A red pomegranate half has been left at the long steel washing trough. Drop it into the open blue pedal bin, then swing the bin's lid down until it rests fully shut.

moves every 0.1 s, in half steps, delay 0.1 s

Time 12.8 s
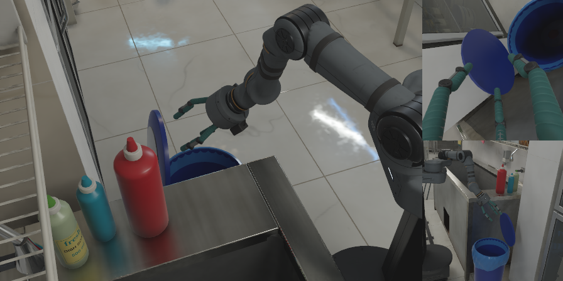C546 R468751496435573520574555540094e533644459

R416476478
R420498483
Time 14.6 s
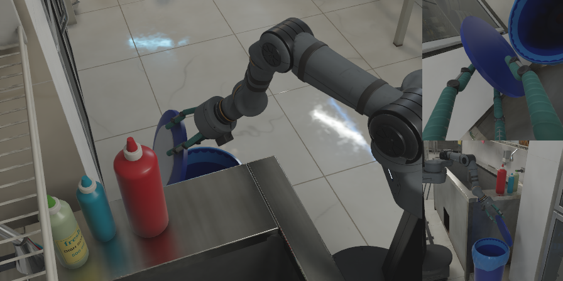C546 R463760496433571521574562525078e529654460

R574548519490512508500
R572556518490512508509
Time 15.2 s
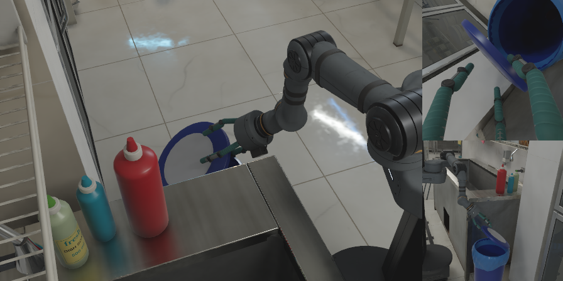C546 R486778501429567522570571508093e544671472

R542576511487512506500
R537568508487512506503
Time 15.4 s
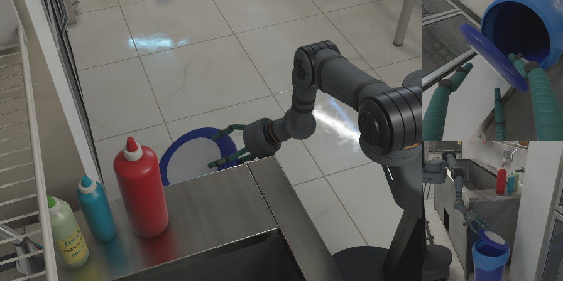C546 R492789502427565522567574500099e550684476

R532554506491510505500e528558497
R528538503492508503500
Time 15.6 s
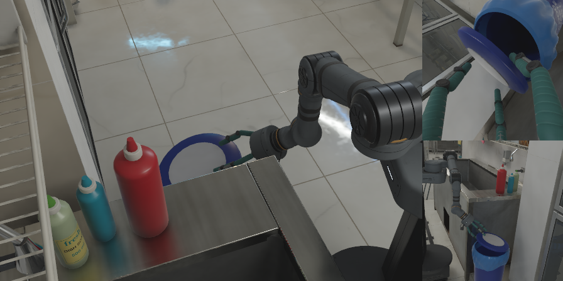C546 R495795503427564522565576495100e552688477

R534528501494508500500
R536522500494508500500
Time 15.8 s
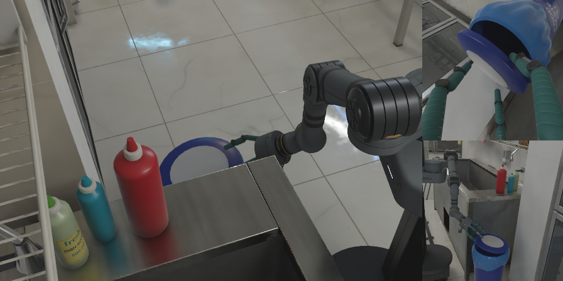C546 R498799503426564522564577491100e555693477

R538514500
R535504498
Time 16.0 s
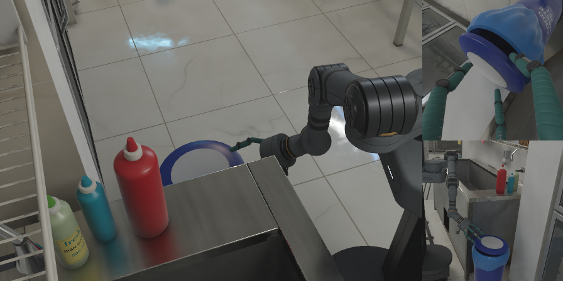C546 R503802503427564523563577487100e559696478

R522502497
R506500498
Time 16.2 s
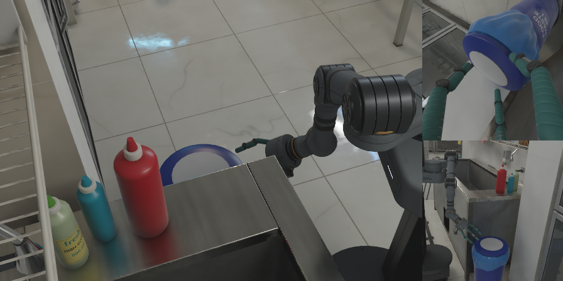C546 R507802503427564523563577486100e562696478

R500500500
R500500500498500501500
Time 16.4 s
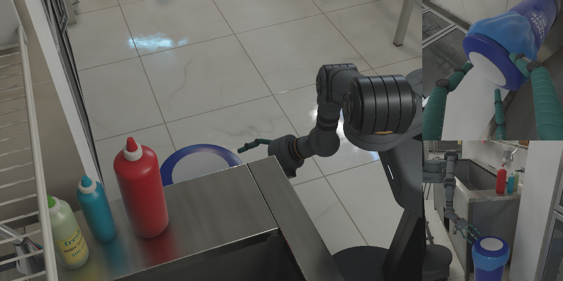C546 R507802503427564523563576487100e562696478

hold
hold
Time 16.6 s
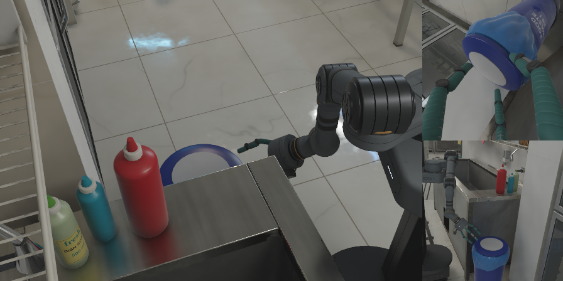C546 R507802503427564523563577486100e562696478

hold
Re499498509
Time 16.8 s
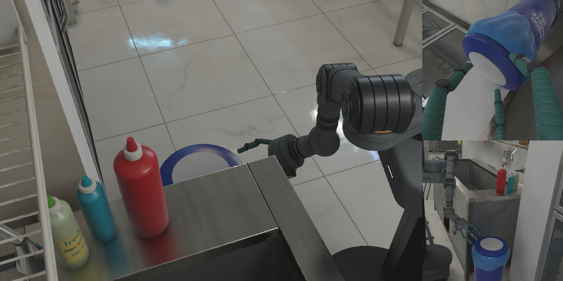C546 R507802503427564522563577486100e562696479

Re498498526
Re498498539
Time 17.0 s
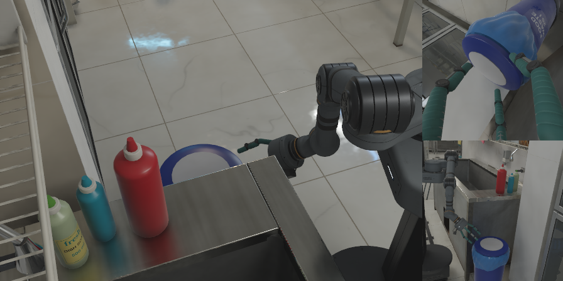C546 R507802503427564523563577486100e562695481

Re498498539
hold
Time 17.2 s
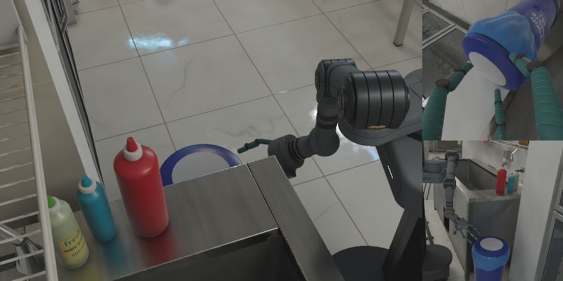C546 R507802503427564523563576486100e562695483

R504494501500500500505e507494538
R516480497
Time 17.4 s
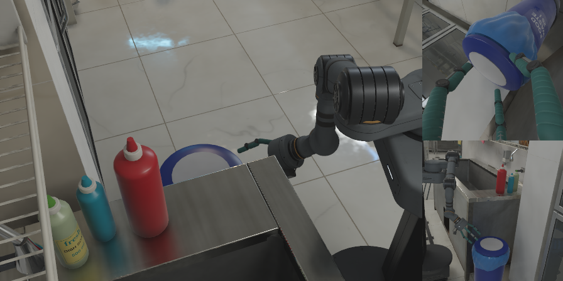C546 R507802503427564523563576486100e562694489

R531460498500500500514
R544440493
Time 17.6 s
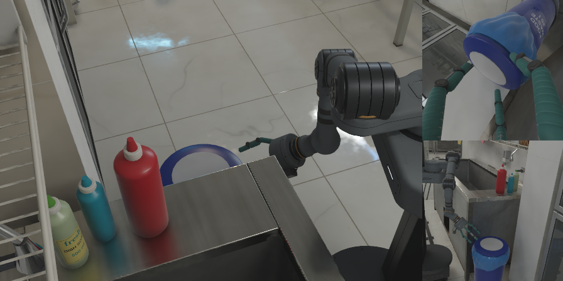C546 R509800503427565523563576486105e563693490

R552428491500498500514
R554426492
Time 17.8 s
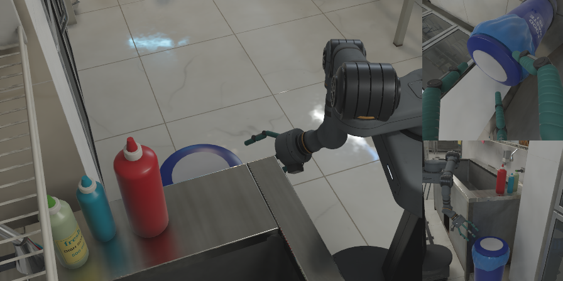C546 R513794502427565523563576486115e568686492

R548434492499498503510
R535450492
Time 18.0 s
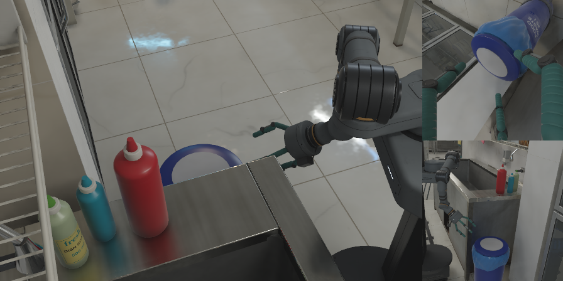C546 R519785501428565523564576486124e575678494

R521468495e535474509
R510486499500500500500e519488512
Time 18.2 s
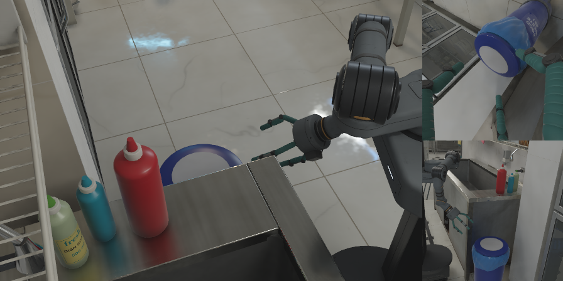C546 R524778501427564523563576486128e583672494

hold
hold
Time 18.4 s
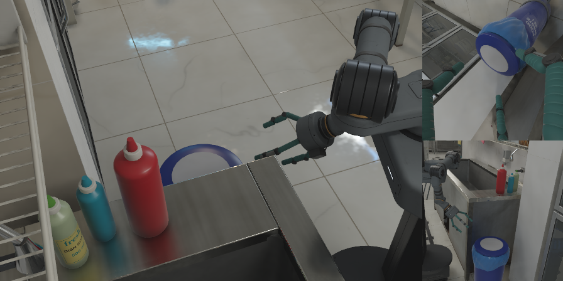C546 R525777501427565523563576486128e583671495

hold
hold
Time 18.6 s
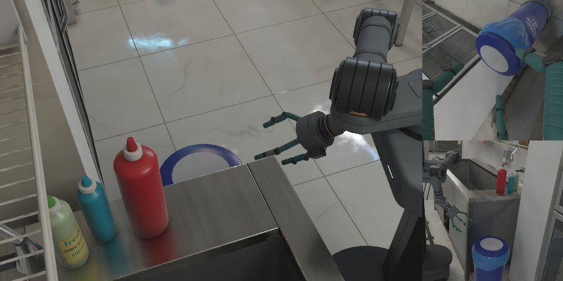C546 R525778500427565523563576486128e583671495

hold
hold
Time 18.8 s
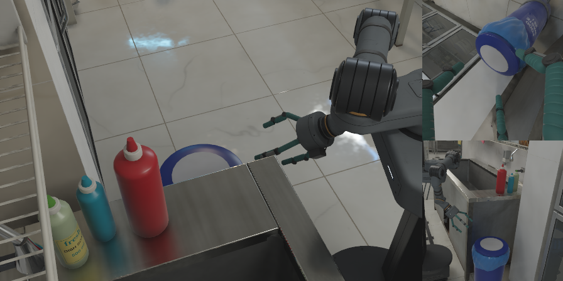C546 R525778500427565523563576486128e583671495

hold
hold
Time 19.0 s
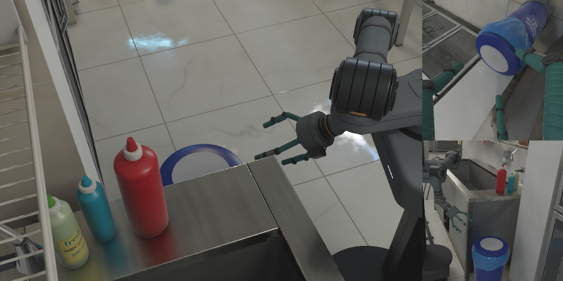C546 R525778501427564523563576486128e583671495

hold
hold
